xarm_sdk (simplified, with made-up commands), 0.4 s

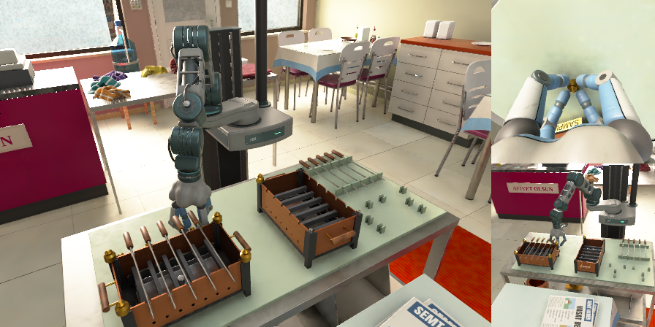R 462 -376 38, 0 -7 -100, 97 26 -2, 24, tips 0 -21 158, 21 0 158, 0 21 157, -22 0 157. Base. Camera 1155 -561 623, -78 40 -49, 48 88 -3
arm.set_servo_cartesian([462.1, -376.1, 37.5, -178.7, 3.9, 105.0])
arm.set_gripper_position(126)
arm.move_thumb(0.0, -21.4, 157.5)
arm.move_index(21.1, 0.0, 157.6)
arm.move_middle(0.0, 21.3, 157.4)
arm.move_ring(-21.5, 0.0, 157.2)
base.move(0.0, 0.0, 0.0)

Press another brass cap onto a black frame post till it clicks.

arm.set_servo_cartesian([462.1, -376.2, 37.4, -178.9, 4.1, 105.0])
arm.set_gripper_position(71)
arm.move_thumb(0.0, -16.5, 157.5)
arm.move_index(16.1, 0.0, 157.6)
arm.move_middle(0.0, 16.3, 157.4)
arm.move_ring(-17.5, 0.0, 157.3)
